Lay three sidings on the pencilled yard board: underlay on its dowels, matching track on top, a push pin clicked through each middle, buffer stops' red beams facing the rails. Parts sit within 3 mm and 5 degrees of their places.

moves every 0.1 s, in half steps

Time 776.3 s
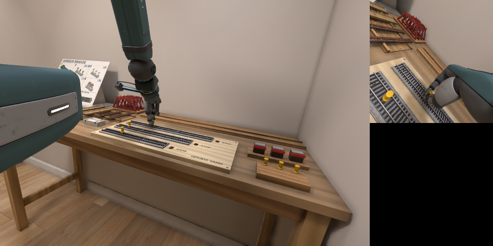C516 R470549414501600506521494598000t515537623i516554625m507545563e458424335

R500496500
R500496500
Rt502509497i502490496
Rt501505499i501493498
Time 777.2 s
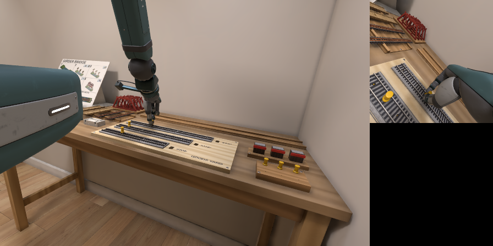C516 R470548414501600506521494598000t515536624i516555625m507544565e458424334

Rt500503499i500497499
Rt500499500i500499500m500500499
Rt500498500i500502500
Rt500496500i500504500
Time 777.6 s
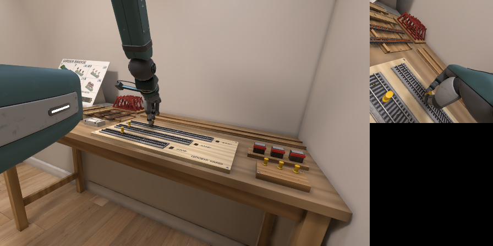C516 R470548414501600506521494598001t515534624i516556625m507544564e458424334

Rt500496500i499505500
Rt500497500i499505500m500500501
Rt500499500i499504500m500498504
Rm500499507
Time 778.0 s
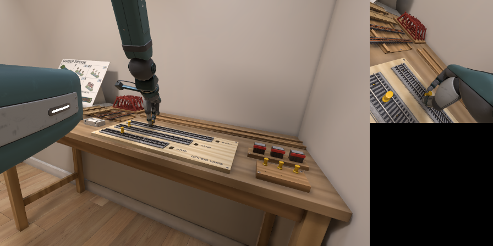C516 R470548414501600506521494598006t515531624i515561625m507543566e458424334

Ri500502500
Rm500500504
hold
Rm499500502
Rm499500502
R500492500
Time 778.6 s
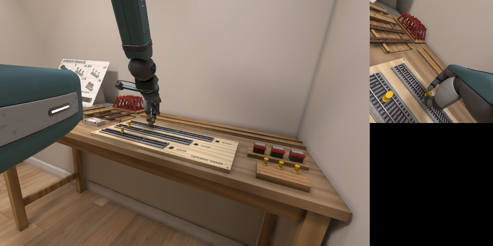C516 R470548414501600506521494598007t515531624i516563625m506543572e458424334

R501478499m500501502
R512468495500502500500
R532464490500506500500
R557470483500512500500
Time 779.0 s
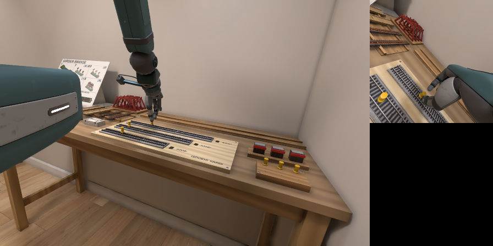C516 R473543413501600506523494597007t515531624i516563625m506544574e458420331

R582482474500516500500
R593494466497518500500
R596498463497520500500
R595498459499520501500
